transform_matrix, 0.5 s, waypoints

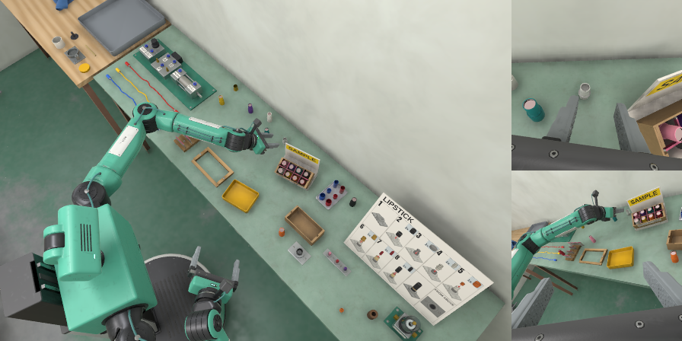R 391 -153 409, 44 79 -43, 70 -60 -39, 110. L 789 292 107, 78 1 -62, 2 -100 0, 44. Base. Camera 443 -468 1490, 14 43 -89, 90 -43 -7
right matrix: 0.568 0.696 0.439 0.391 0.125 -0.600 0.790 -0.153 0.814 -0.393 -0.428 0.409; gripper: 0.110
left matrix: 0.621 0.019 0.783 0.789 0.013 -1.000 0.014 0.292 0.783 0.002 -0.622 0.107; gripper: 0.044
base: 0.000 0.000 0.000

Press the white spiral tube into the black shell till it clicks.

right matrix: 0.567 0.697 0.440 0.391 0.125 -0.600 0.790 -0.153 0.814 -0.393 -0.427 0.408
left matrix: 0.580 0.045 0.813 0.842 0.029 -0.999 0.035 0.311 0.814 0.003 -0.581 0.082
